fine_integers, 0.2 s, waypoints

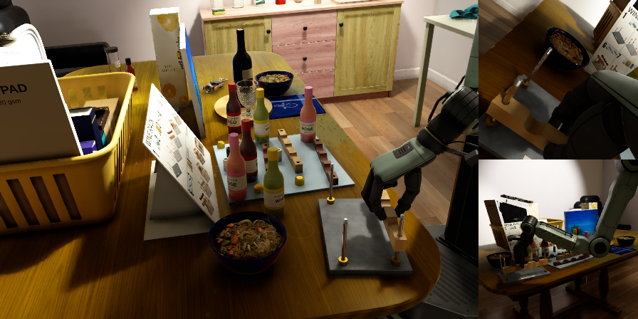R 599 189 93, 1 -2 -100, 86 -51 2, 17, tips 19 39 148, 30 75 149, 8 75 150, -14 52 67. Base. Camera 1233 747 666, -39 -79 -47, -88 47 -6
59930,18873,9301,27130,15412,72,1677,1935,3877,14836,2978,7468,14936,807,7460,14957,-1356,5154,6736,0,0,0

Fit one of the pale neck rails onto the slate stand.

59948,18886,7321,27120,15418,125,172,2055,5603,14318,2918,6643,14696,768,6653,14645,-1351,5068,6792,-9,0,0
